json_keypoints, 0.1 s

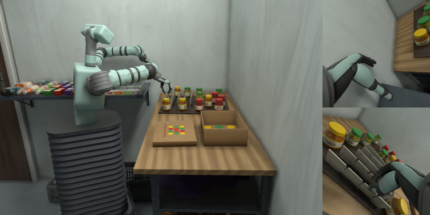R 558 103 93, 3 -2 -100, 86 -50 4, 15, tips 13 26 104, 18 53 105, 4 55 105. L 544 415 193, 0 0 -100, -94 -33 0, 81, tips 13 10 103, 18 -89 104, 3 -90 105. Base. Camera -49 -1532 546, 31 90 -31, 94 -34 -4
{"right": {"points": [554.2, 105.6, 213.3, 542.5, 111.8, 92.7, 573.1, 94.0, 94.0], "thumb": [13.3, 26.2, 103.5], "index": [17.7, 53.2, 104.8], "middle": [3.5, 55.3, 105.0]}, "left": {"points": [543.8, 414.8, 313.2, 496.7, 397.9, 193.1, 591.6, 431.4, 193.3], "thumb": [12.7, 10.3, 103.3], "index": [17.8, -89.0, 104.3], "middle": [3.5, -89.5, 105.2]}, "base": [0.0, 0.0, 0.000]}

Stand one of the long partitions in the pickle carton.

{"right": {"points": [554.5, 105.2, 207.0, 540.3, 112.9, 86.4, 575.6, 92.3, 87.9], "thumb": [12.4, 22.0, 104.2], "index": [17.7, 56.7, 105.4], "middle": [3.6, 57.1, 104.9]}, "left": {"points": [543.7, 414.9, 313.1, 496.7, 398.0, 193.0, 591.5, 431.5, 193.3]}, "base": [-0.1, 0.0, 0.000]}
